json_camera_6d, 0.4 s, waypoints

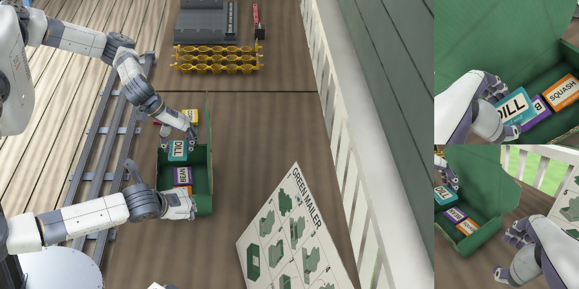R -122 166 1472, -20 42 89, 89 -29 34, 46, tips 15 16 124, 21 77 125, 4 77 125, -12 77 121, -28 80 109. L -114 12 1706, 1 81 59, -100 2 0, 51, tips 14 -12 124, 21 -78 125, 4 -78 126, -13 -78 121, -27 -73 109. Base. Camera 1135, -1 -81 -59
{"right": {"position": [-0.122, 0.166, 1.472], "rotation": [-0.399, -0.861, 0.315, 0.895, -0.290, 0.341], "gripper": 0.046, "thumb": [0.015, 0.016, 0.124], "index": [0.021, 0.077, 0.125], "middle": [0.004, 0.077, 0.125], "ring": [-0.012, 0.077, 0.121], "little": [-0.028, 0.080, 0.109]}, "left": {"position": [-0.114, 0.012, 1.706], "rotation": [0.007, 0.592, -0.806, -1.000, 0.015, 0.002], "gripper": 0.051, "thumb": [0.014, -0.012, 0.124], "index": [0.021, -0.078, 0.125], "middle": [0.004, -0.078, 0.126], "ring": [-0.013, -0.078, 0.121], "little": [-0.027, -0.073, 0.109]}, "base": [0.000, 0.000, 0.000]}

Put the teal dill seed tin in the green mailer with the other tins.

{"right": {"position": [-0.024, 0.156, 1.485], "rotation": [-0.072, -0.989, 0.126, 0.996, -0.065, 0.058], "gripper": 0.046, "thumb": [0.015, 0.016, 0.124], "index": [0.021, 0.077, 0.125], "middle": [0.004, 0.077, 0.125], "ring": [-0.012, 0.077, 0.121], "little": [-0.027, 0.079, 0.109]}, "left": {"position": [-0.103, 0.084, 1.695], "rotation": [0.014, 0.591, -0.807, -1.000, 0.019, -0.004], "gripper": 0.036, "thumb": [0.015, -0.036, 0.120], "index": [0.020, -0.064, 0.123], "middle": [0.004, -0.071, 0.123], "ring": [-0.012, -0.075, 0.121], "little": [-0.027, -0.073, 0.109]}, "base": [0.000, 0.000, 0.000]}
